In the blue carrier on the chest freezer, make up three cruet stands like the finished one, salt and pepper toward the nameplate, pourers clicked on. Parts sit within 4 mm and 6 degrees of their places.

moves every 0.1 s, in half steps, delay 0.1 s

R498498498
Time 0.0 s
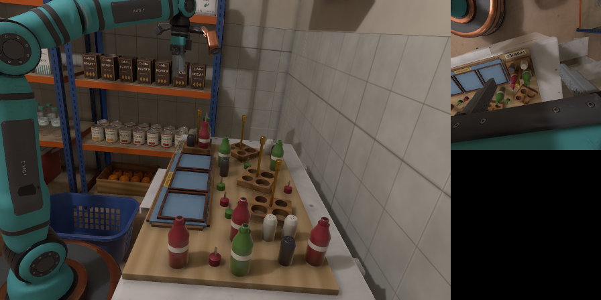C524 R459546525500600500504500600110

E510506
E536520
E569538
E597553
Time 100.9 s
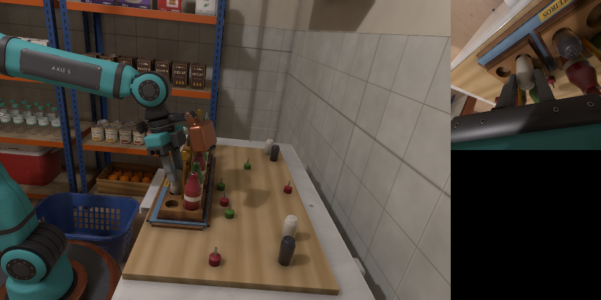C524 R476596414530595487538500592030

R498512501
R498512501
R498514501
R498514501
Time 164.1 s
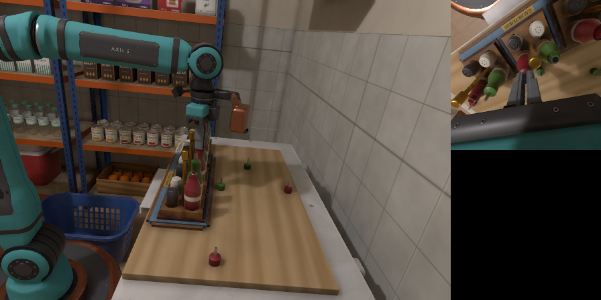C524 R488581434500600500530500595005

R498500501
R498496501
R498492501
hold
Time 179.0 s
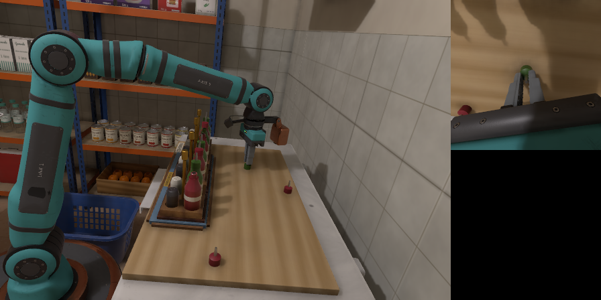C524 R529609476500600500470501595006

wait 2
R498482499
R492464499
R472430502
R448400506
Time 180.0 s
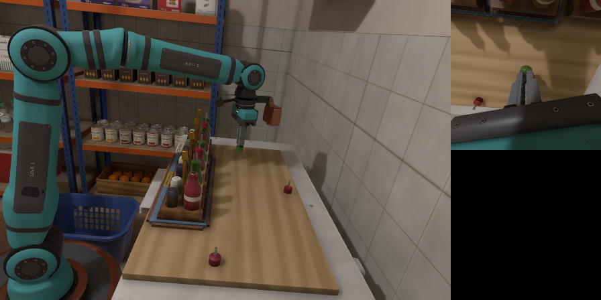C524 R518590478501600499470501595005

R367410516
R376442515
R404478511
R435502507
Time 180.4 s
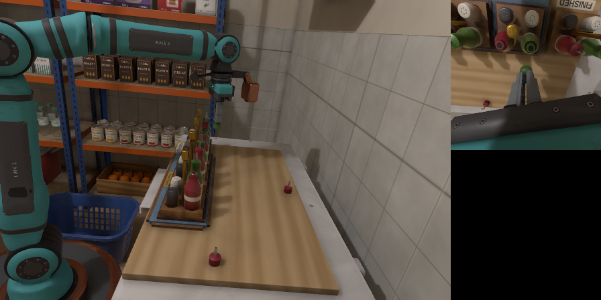C524 R497574481501600500470500595005

R465510504
hold
hold
hold
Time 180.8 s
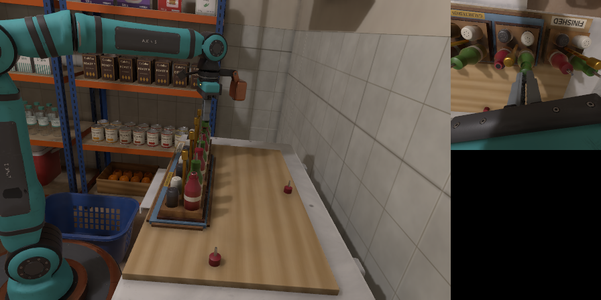C524 R489575482500600500470500595005

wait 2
R496502499
R496506499
R496510499
R498510499
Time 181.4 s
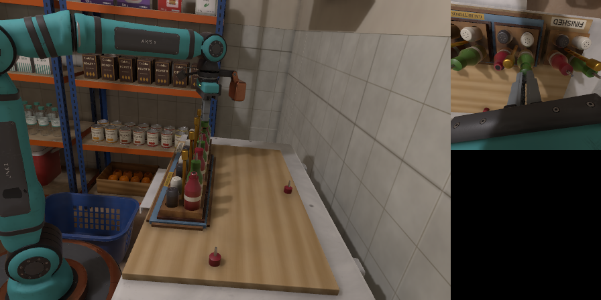C524 R489576482500600500470500595005

R498510499
R499510497
R499510497
R499510497
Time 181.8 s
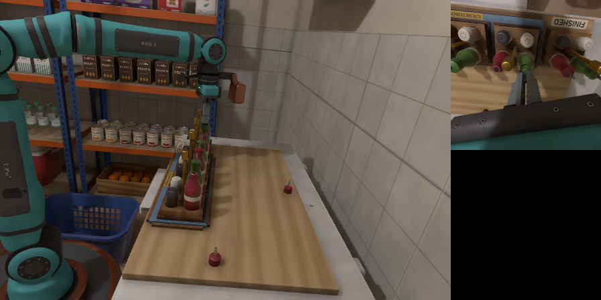C524 R488578482500600500470500595005

R498510499
R498510499
hold
hold
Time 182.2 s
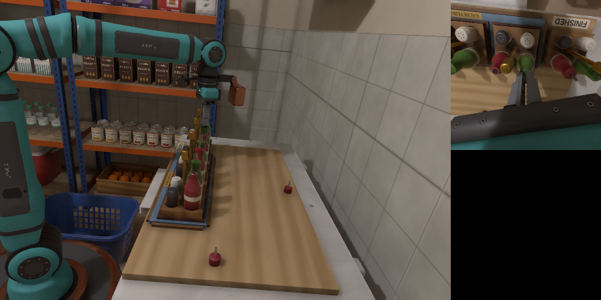C524 R489580482500600500470500595005

hold
R498506499
R498512499
R498516499
R499522497
R498524499
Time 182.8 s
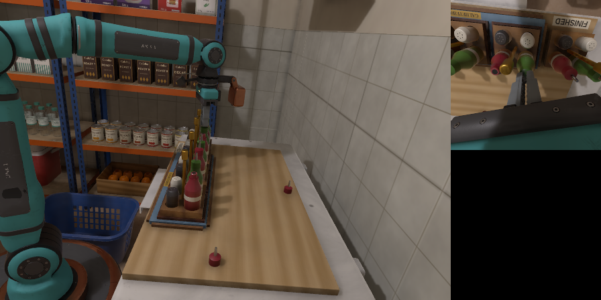C524 R489580482500600500470500595005

R498528499
R498530499
R498528499
R498516499
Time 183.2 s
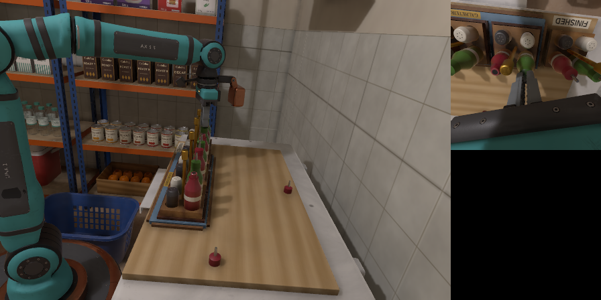C524 R489580482501600501470500595005

R498502499
R498496499
R496492499
R496492499
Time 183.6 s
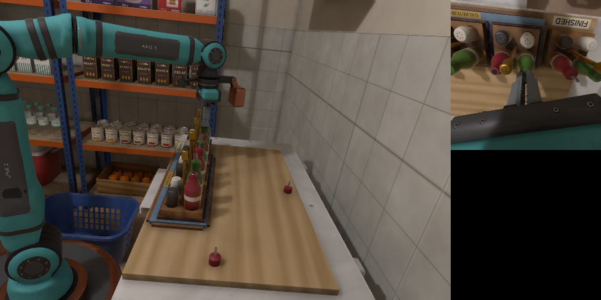C524 R489580482500600500470500595005

hold
hold
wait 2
R498500499
R498504499500500500515
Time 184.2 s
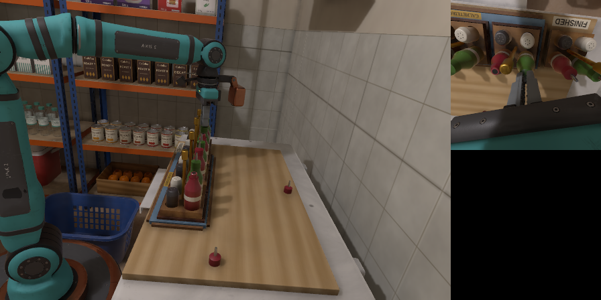C524 R489580482500600500470500595005

hold
hold
hold
R499496497
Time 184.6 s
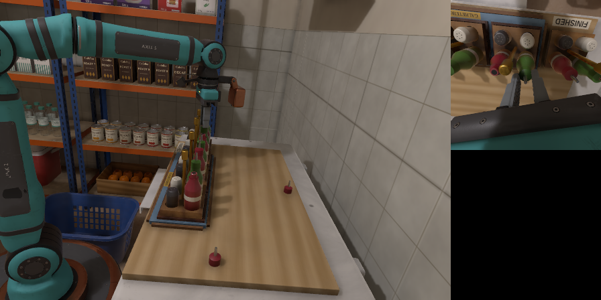C524 R489581482500600500470500595020

R499486497
R499470496500502500500
R511448491500510500500
R527432481500520500500
R559436464501540498500
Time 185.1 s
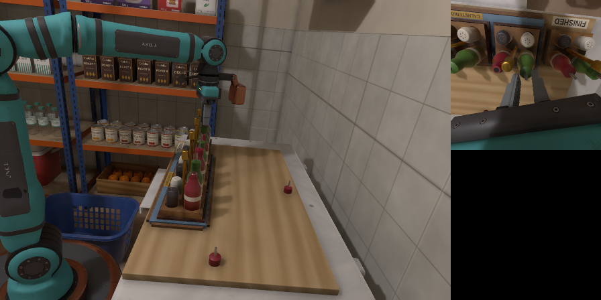C524 R489578482500600500470500595020

R587452447500560500500
R610472433500576500500
R624488424500586500508
R629498421498588500500
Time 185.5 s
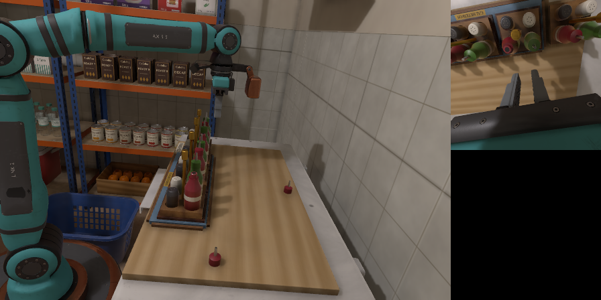C524 R501568475500600501499499600020

R632506420498590500500
R631526420498590500500
R631546422499590498500
R628568421499588498500
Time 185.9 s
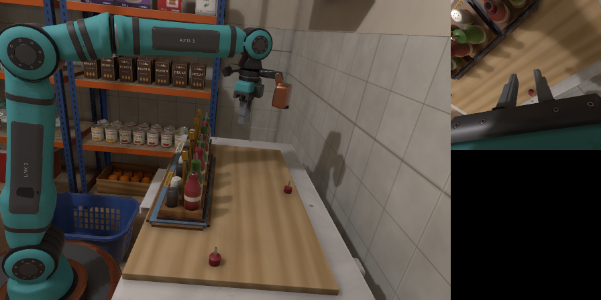C524 R523569463499600500548500588028

R625584424499586498500
R622596425499584499500
R617598429498580499500
R599598440498568499500
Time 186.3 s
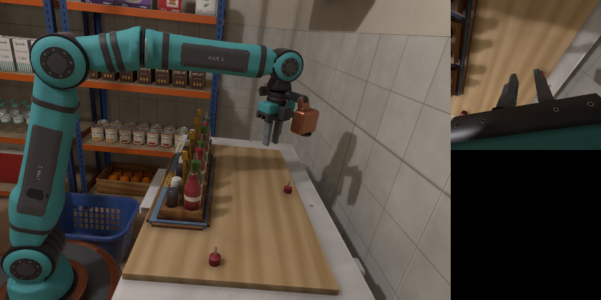C524 R543582450500600500584500555028

R575592453500552500500
R545574472500532500500
R521550485
R506528493
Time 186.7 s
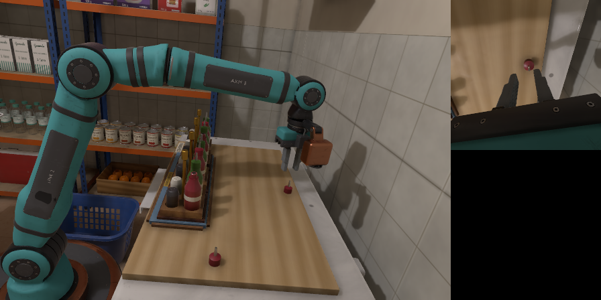C524 R558597442500600500597500524028

hold
hold
hold
hold
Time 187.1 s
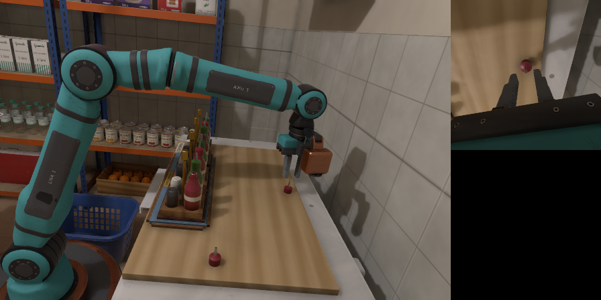C524 R559601441500600500598500522028

hold
hold
R500496502
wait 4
R496510499
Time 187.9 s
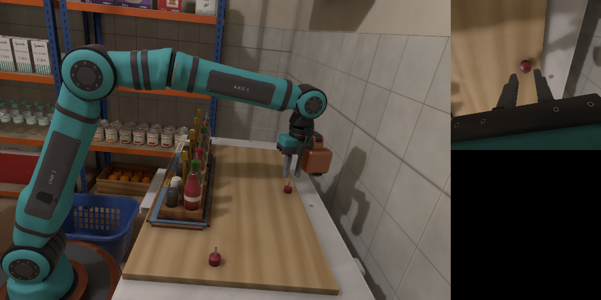C524 R559601442500600500598500522028

R496520499
R496534499
R498538500
R498534500
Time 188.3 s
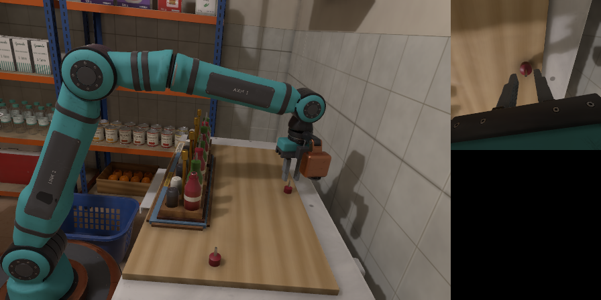C524 R559604442500600500598500522028

R498526500
R498514500
hold
hold
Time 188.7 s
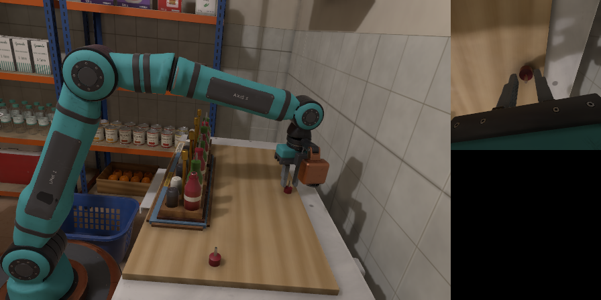C524 R559609442500600500598500522028

R498498498500502498472
hold
hold
R498496500500500500500
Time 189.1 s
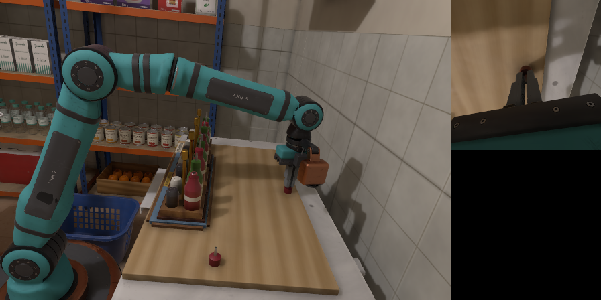C524 R559610442500600500598500522006

hold
hold
R498498500
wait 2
R498486500
R494470501
R478442507
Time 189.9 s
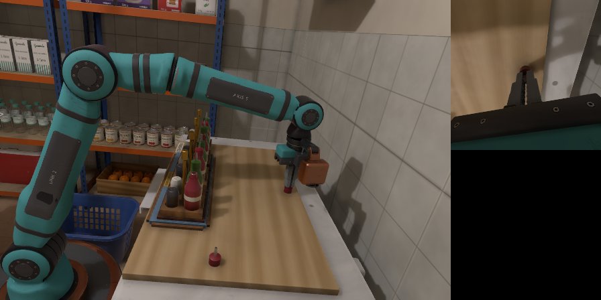C524 R559609442500600500598500522005

R456416515
R426396527
R402388534
R387388541
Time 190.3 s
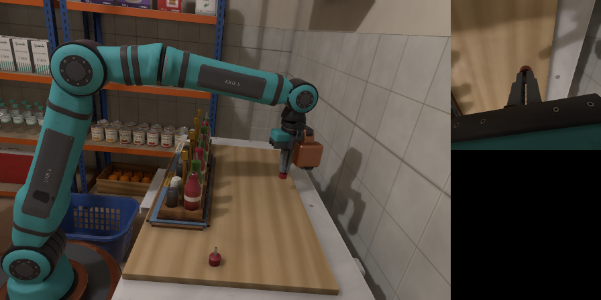C524 R553598444500600500598500521005

R378392545
R371402547
R366414550
R362438552
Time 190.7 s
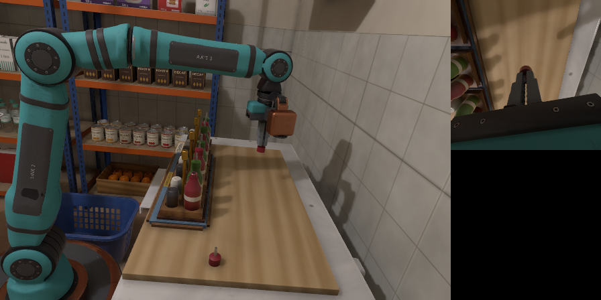C524 R532579452501600500598499521005

R359460553
R357480553
R360492551
R366498548
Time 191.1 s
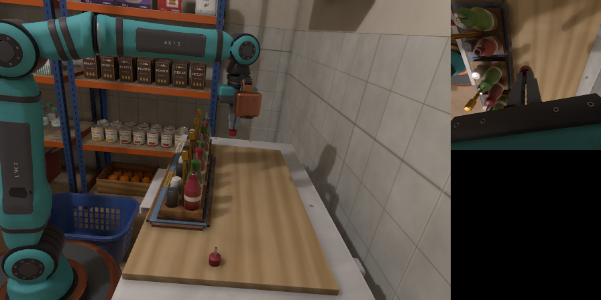C524 R509573461501600500598499521005

R382502542
R411510532
R442516520
R469514512
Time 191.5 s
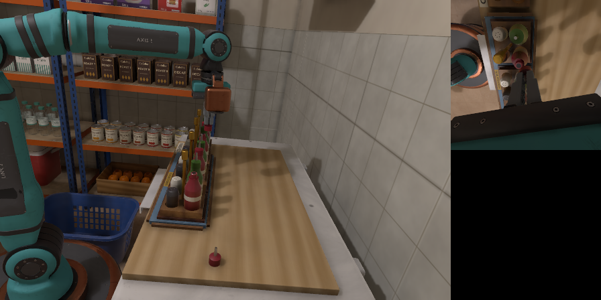C524 R491574467501600500598499521005

hold
hold
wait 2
R498500498
R497504497
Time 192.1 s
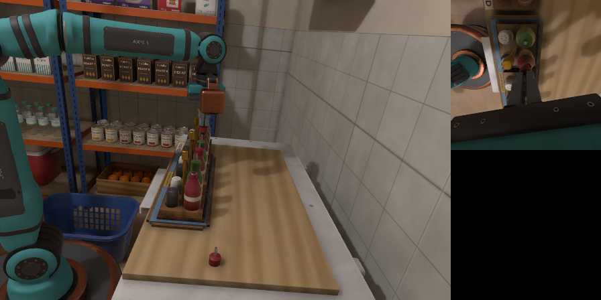C524 R489575468500600500598500522005

R497508497
R497508497
R498510498
R498510498
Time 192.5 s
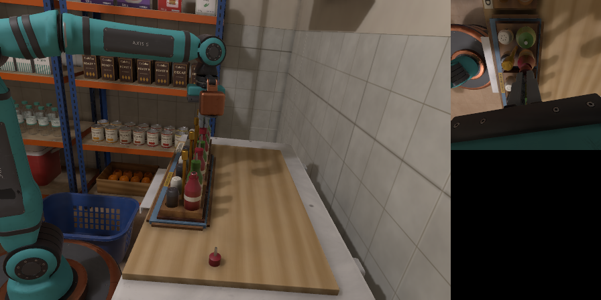C524 R488577468500600500598500522005

R498510500
R498510500
R498510500
R498510500
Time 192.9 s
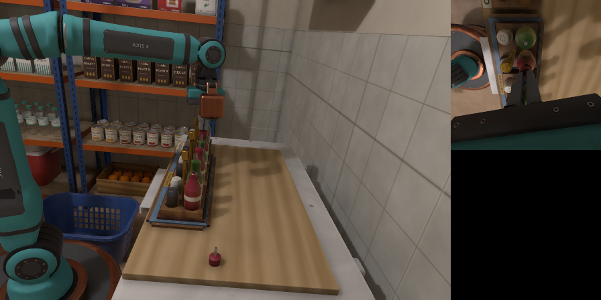C524 R488579468500600500598500522005

R498508500
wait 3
R498504498
R498510498
R498514498
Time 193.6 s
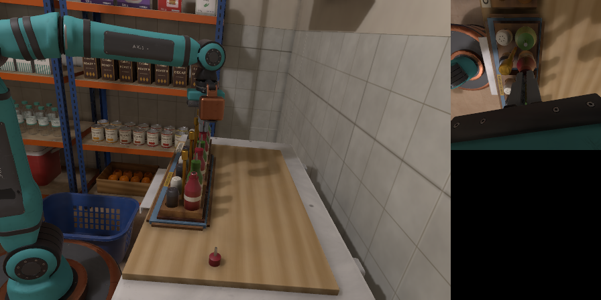C524 R489580468500600500598500522005

R498520500
R498524500
R498526500
R498528500
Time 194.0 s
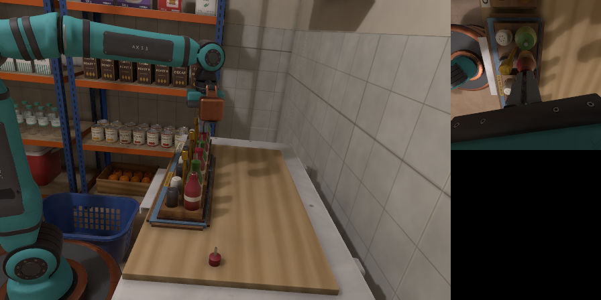C524 R488580468501600501598499522005

R500526500
R500512500
R498500500
R498494500
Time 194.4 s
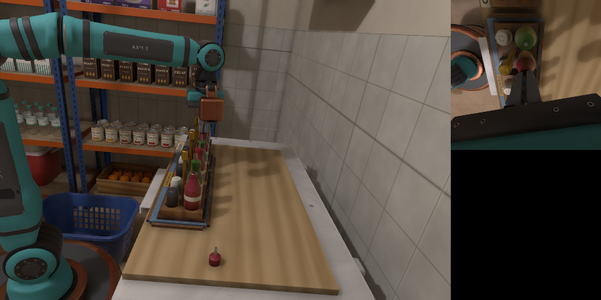C524 R489581468500600500598499522005

R498492500
R496490499
hold
hold
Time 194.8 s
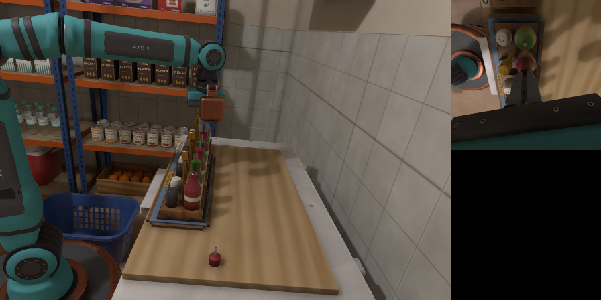C524 R489580468500600500598500522005

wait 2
R498502498
R498504498500500500515
hold
R498500500
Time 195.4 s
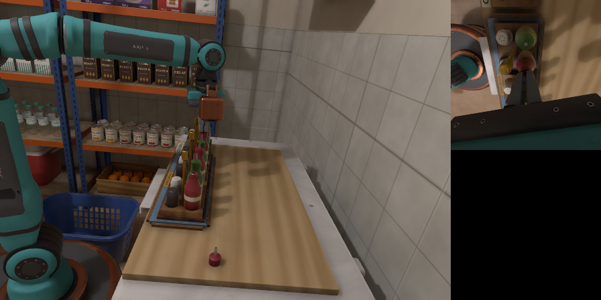C524 R488580468500600500598500522005

hold
R498496500
R499486494500498500500
R502470484500496500500
R504446454500488500500
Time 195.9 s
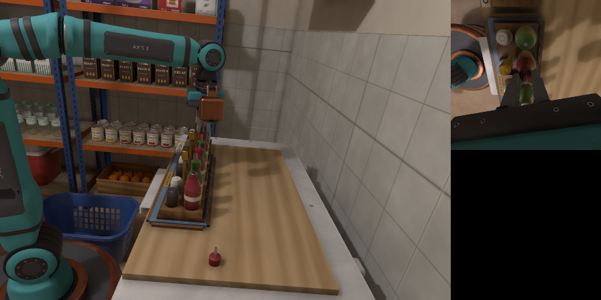C524 R489580468500600500598500522020

R510430420500478500500
R514436384500468500500
R518454362500460500500
R519474348498456499500
